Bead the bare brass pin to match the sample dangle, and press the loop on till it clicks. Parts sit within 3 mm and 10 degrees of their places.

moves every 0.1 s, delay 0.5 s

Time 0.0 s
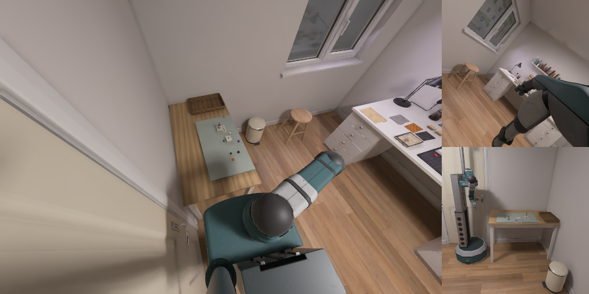C555 R592721317537588529575453547096t515488623i524605624m506606625e605625321

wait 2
Ri501500500
Ri502500500m501500500
Rm502500500
Rm502500500
hold
Ri501500500
hold
Rt500501500i500499500m500499500
R497499506499497500500t500511501i500485501m500488500
R491497515499493501500t500513501i500485501
R486496524498488501500t500514501i500488500m500488500
R482495532496485501500t500513500i500489500m500488500
R479494536496483501500t500513500i500488500m500488500
R478493538496482501500t500512500i500488500m500488500
R477493540496482501500t500511500i500490500m500488500
R475493543496482501500t500508500i500495500m500493500
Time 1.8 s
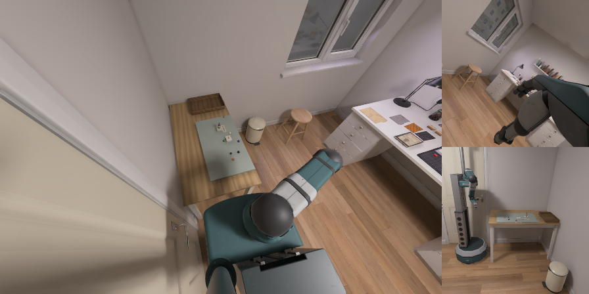C555 R590721321534589531571455553079t515499624i524591625m506595625e601622327

R474493544496483501500t500502500i500497500m500495500
R474493544495484501500t500502500m500497500
R473493545495484500500t500507499i500495499m500495499
R473492545495485500500t500501500i500499500m500499500
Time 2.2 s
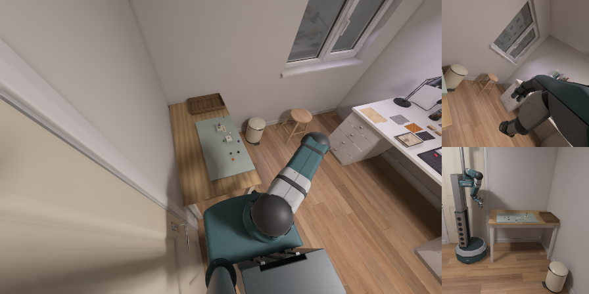C555 R581718336525591532555459573049t515515625i524577625m506580625e586610342

R473492545495486500500t499500500
R472492545495487500500t500498500
R472492546496488499500i500501500
R473492545496489499500
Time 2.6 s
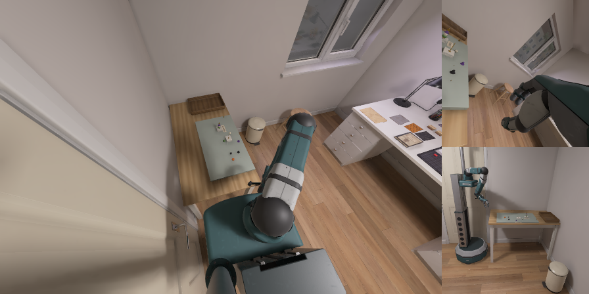C555 R570716355516594531536465587038t515520625i524573625m506573625e568595350

R473493545495489499500
R472492545495490499500
R472492545496491499500
R472492545496491499500
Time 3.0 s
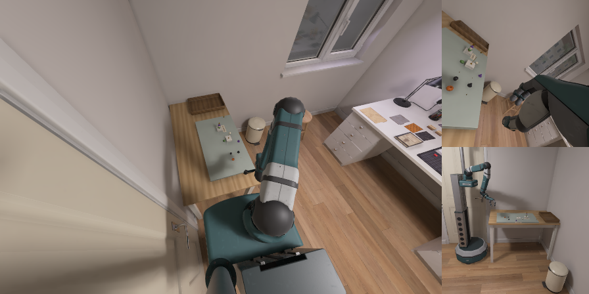C555 R558713375511596527516472595036t515521624i524572625m506573625e554582351

R472493545496491499500
R472493544496492499500
R472493544496492498500
R472492545496493498500
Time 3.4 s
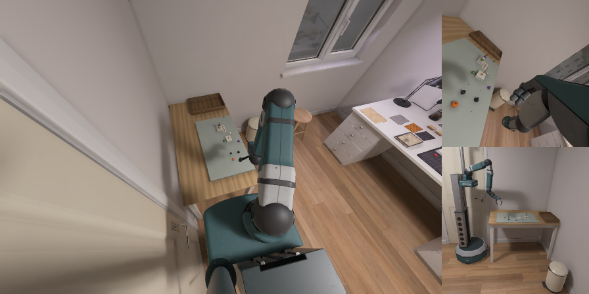C555 R546710394510597521501479598036t515521624i524572625m506573625e543576349

R472492545496493498500
R472493545496493498500
R473493545496494498500
R473493545497494498500
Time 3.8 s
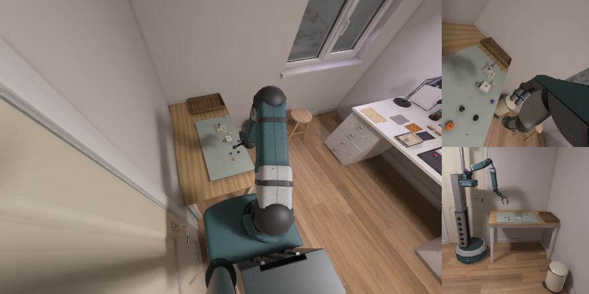C555 R535707413510598516488485598036t515521624i524572625m506573625e536575350

R473493542497494498500
R475493539497495499500
R479494533498496499500
R485496524499497499500
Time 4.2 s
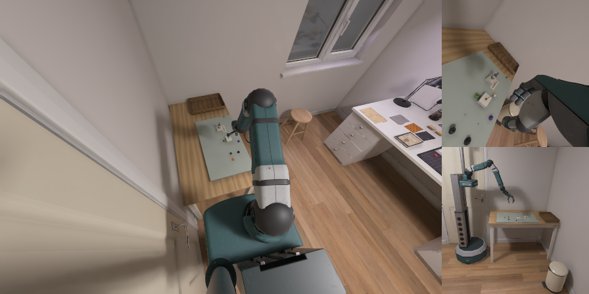C555 R523704433512599510477493597036t515521624i524572625m506573625e530581352

R491497514
R496499505500499500500
R499500501
hold
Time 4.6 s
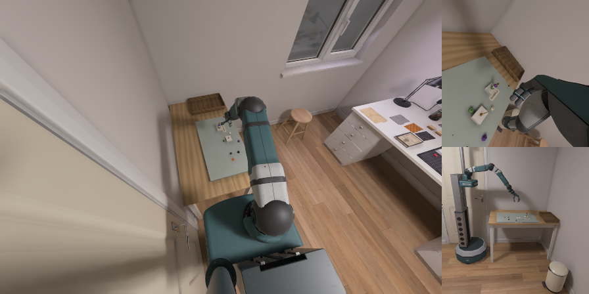C555 R512701450514599506469499595036t515521624i524572625m506573625e526593355

hold
hold
R500501500
R500505500e501505500
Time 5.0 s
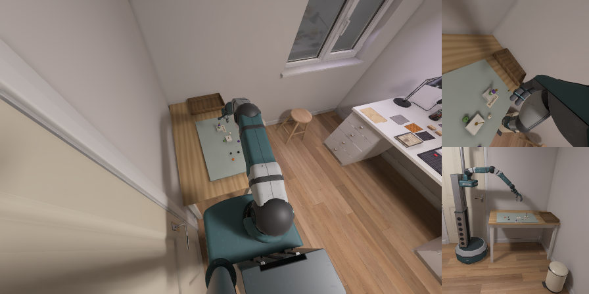C555 R509700456514599505467501594036t515521624i524572625m506573625e525597356

R500510500e500510500
R500515500e501515500
R500519500e501518499
R500523499e500522500
R500527500e500526500
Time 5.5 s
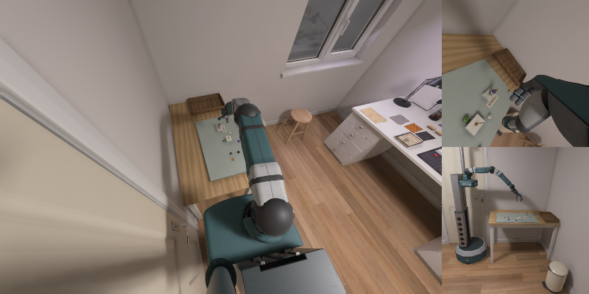C555 R509700456514599505467500594036t515521624i524572625m506573625e525597356

R500526500e500525500
R500522500e500522500
R500521500e500521500
R500520500e500520500
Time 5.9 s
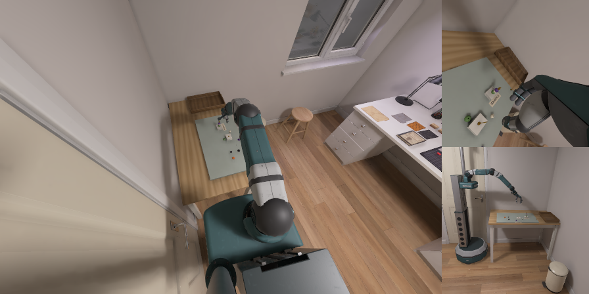C555 R509701456514599505467500594036t515521624i524572625m506573625e525596356

R501517500e500517500
R501517500e500517500
R500518500e500518500
R500517500e500517500
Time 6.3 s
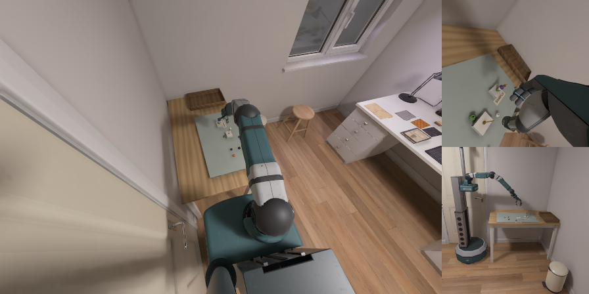C555 R509702456514599505467500594036t515521624i524572625m506573625e525597356

R500516500e500516500
R500516500e500516500
R500515500e500516500
R500517500e500517499
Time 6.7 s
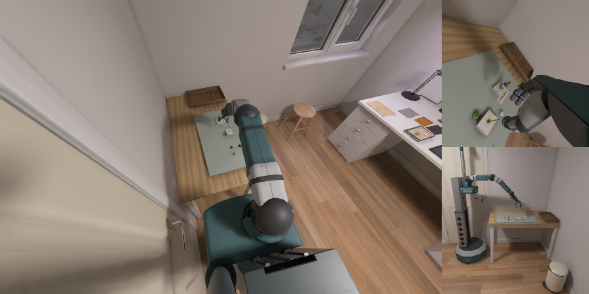C555 R509702456514599505467500594036t515521624i524572625m506573625e525597356

R500520500e500520500
R500519500e500519500
R500518500e500518500
R500517500e500517499
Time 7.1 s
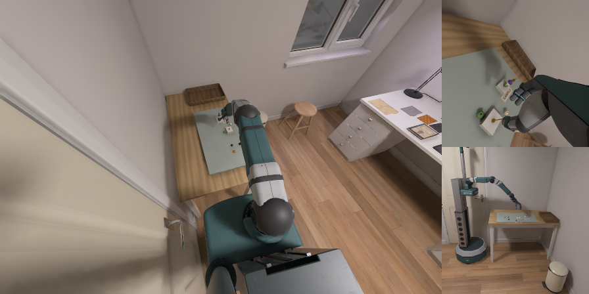C555 R509702456514599505467500594036t515521624i524572625m506573625e525598356

R500518500e500518500
R500518500e501518500
R500518500e500518500
R500518499e500517500
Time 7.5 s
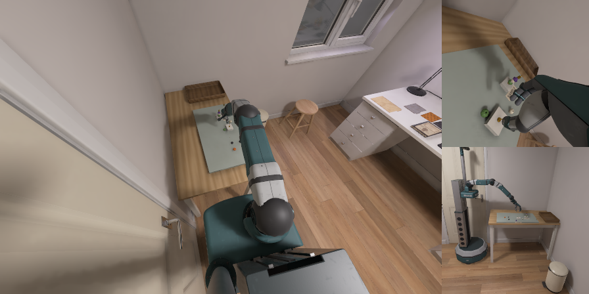C555 R509702456514599505467500594036t515521624i524572625m506573625e525597356

R500516500e500516500
R500514500e500515500
R500510500e500512499
R500505500
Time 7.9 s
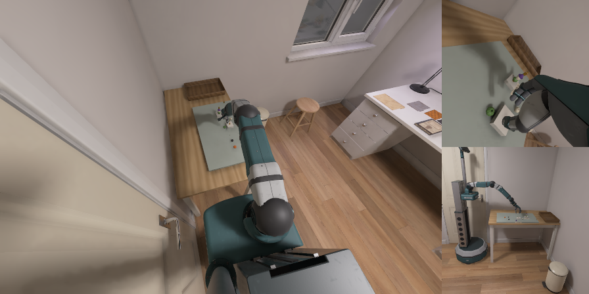C555 R509702456514599505467500594036t515521624i524572625m506573625e525597356

hold
hold
hold
hold
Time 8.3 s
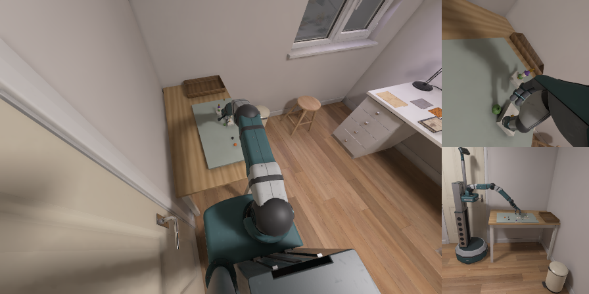C555 R509701456514599505467500594036t515521624i524572625m506573625e525597356

R500502500
R496507499
R493513498500499500500
R494518498
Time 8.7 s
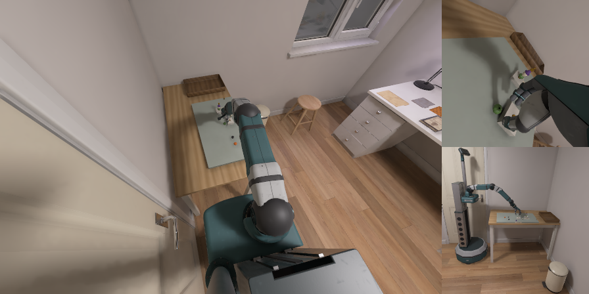C555 R509700456514599505467500594036t515521624i524572625m506573625e525597356

R497520499500499500500
R498517500
R499512500
hold
hold
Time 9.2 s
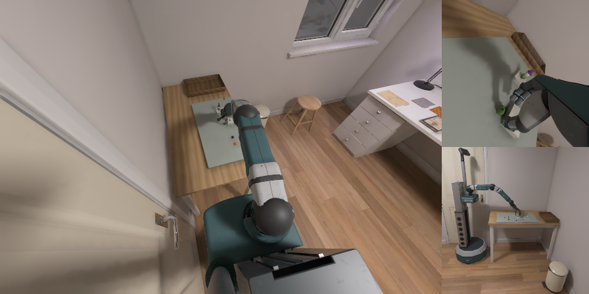C555 R507704455514599505466500594036t515521624i524572625m506573625e524601356

R501501500t500505500i500496500m500495500
hold
Ri500495500m500495500
Rt500504500i500495500m500495500
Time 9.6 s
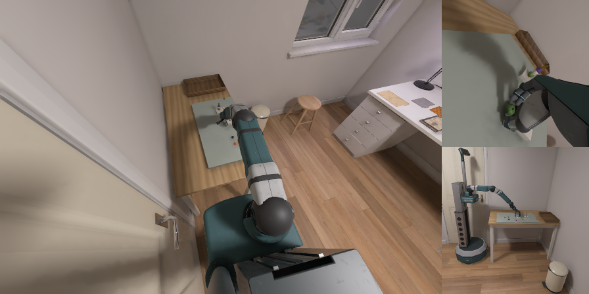C555 R506710455514599505466500594036t515521624i524572625m506573625e523605356

Ri500495500m500495500
Rt500503500i500495500m500495500
Rt500504500i500495500m500495500
Ri500494500m500495500
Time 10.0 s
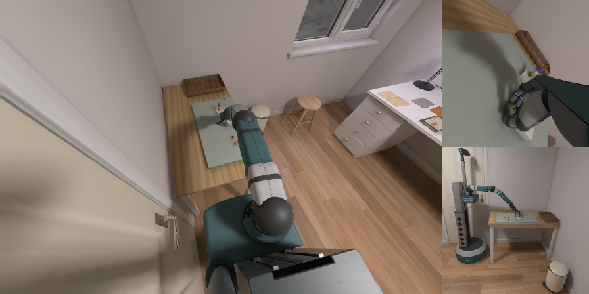C555 R506710455514599505466500594029t515525624i524569625m506568625e523605357

Rt500499500i500494500m500500499
Ri500494500
Rt500505499i500498499m500497499
Rt501511498i499498499m500494499
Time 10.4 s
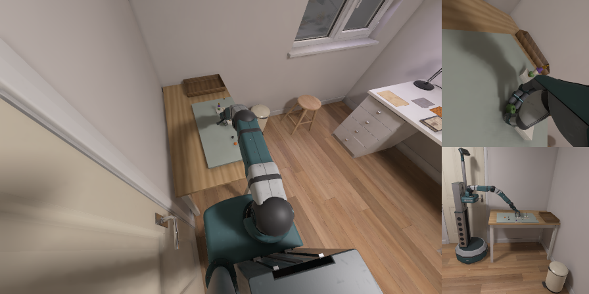C555 R506710455514599505466500594020t515529624i524564626m506562626e523605357

Rt501514497i499497498m500493498
Rt501512497
R500500500i499496498
R500494501
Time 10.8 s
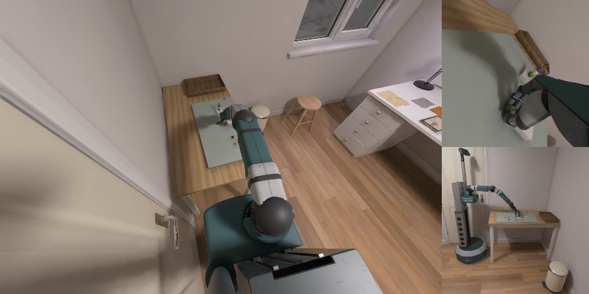C555 R506710455514599505466500594018t515528624i524559626m506562625e523605357

R500485501
R501474501
R503466501t500507498i500498500m500495498
R506461503500501500500
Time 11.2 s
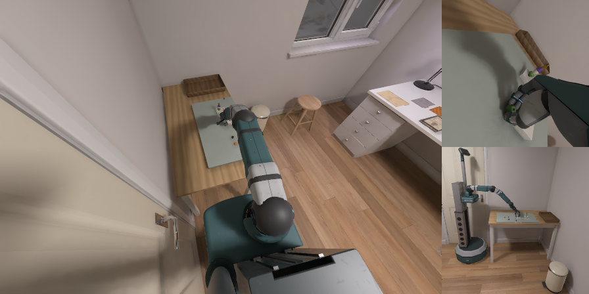C555 R507710455514599505466500594016t516530624i524560625m506561626e523605357

R510459506500502500500
R515465510500503500500
R519474512499503500500
R518485511499503500500
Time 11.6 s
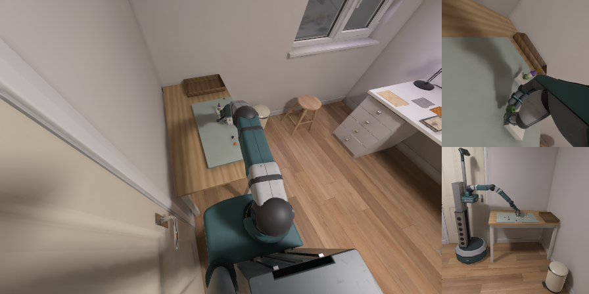C555 R507700455514599505466500594016t516530624i524560625m506561626e524597355

R513493508500502500500
R507498504
hold
hold
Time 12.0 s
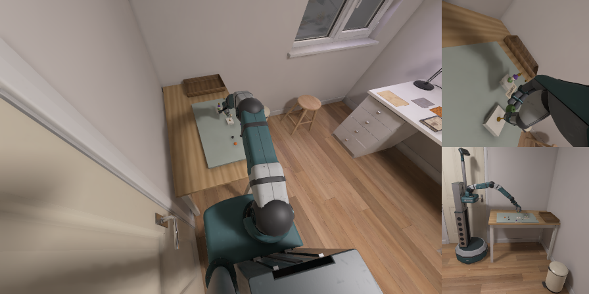C555 R513685459514599505469500595016t516530624i524560626m507561626e527589354

hold
hold
hold
hold
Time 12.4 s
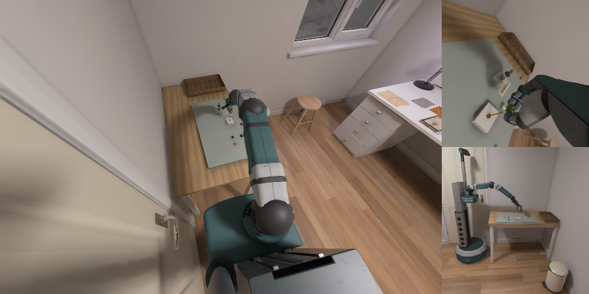C555 R516683461515599504471500596016t516530624i524560626m507561626e528590355

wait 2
R501505501
R501511501
R500513501
R500510500m499494497
R500508499
R500508500
R500510500
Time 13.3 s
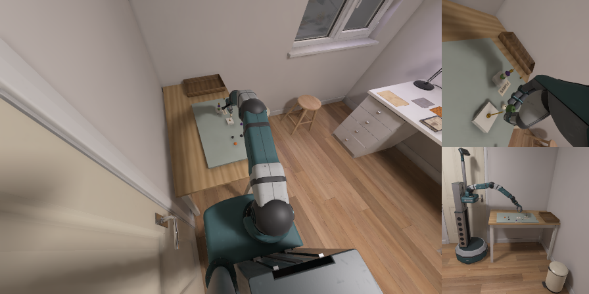C555 R517686462515599504471500596016t516530624i524560626m507561626e528592355

R500514500
R500519500
R500521500
R500521499
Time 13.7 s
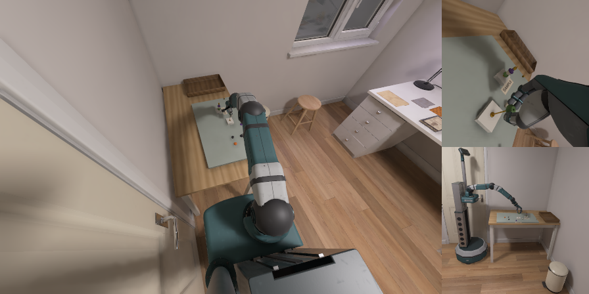C555 R517689462515599504471500596016t516530624i524560626m506561625e528594356

R500518500
R500515500
R500511500
hold
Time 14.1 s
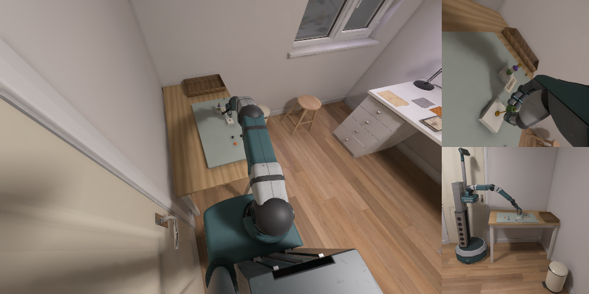C555 R517696462515599504471500596016t516529624i524560626m506560625e528599356

hold
hold
Rt499506499i500499500m500496499
Rt500502500m500499500
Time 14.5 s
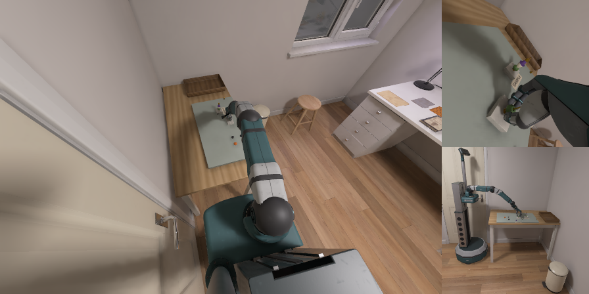C555 R517704462515599504471500596016t516529624i524560626m506560625e528606357

Rt500499500i500501500m500501500
R500501500t500497500i500503500m500503500
Rt500495500i500506500m500505500
Rt500494500i500508500m500508500
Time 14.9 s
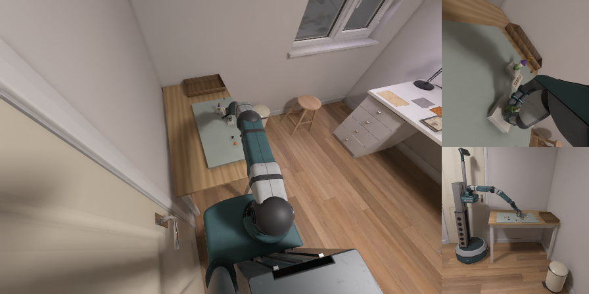C555 R517704462515599504471500596016t516529624i524560626m506560625e528607357

Rt500498500m500506500
hold
hold
Rt499501500
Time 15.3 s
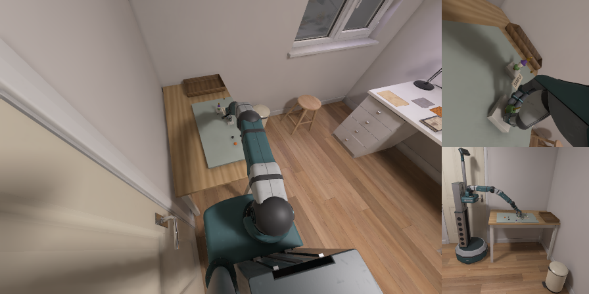C555 R517704462515599504471500596021t516527625i524562626m506563625e528607357

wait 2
R500490500
R500478500
R500466499
R500460498
R497463488499501501500
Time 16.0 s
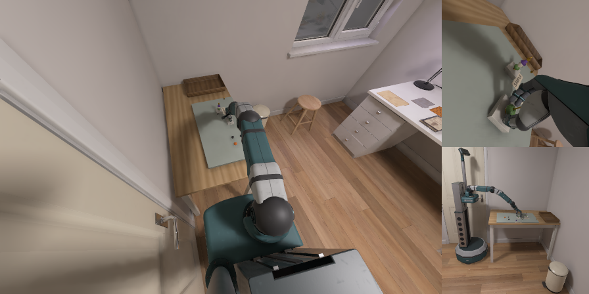C555 R517704462515599504471500596030t515524625i524569626m506570625e528607357

R493471475499501502500
R489481464499501502500
R487489457499501503500
R486493454499501503500
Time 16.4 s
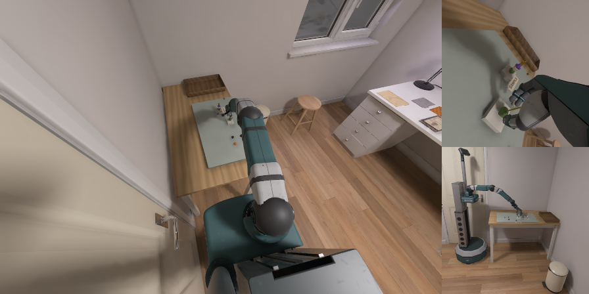C555 R517694462515599505471500596030t515524625i524569626m506570625e528596356

R486494454
R486494454498500502500
R486494454498500503500
R486494454498500503500
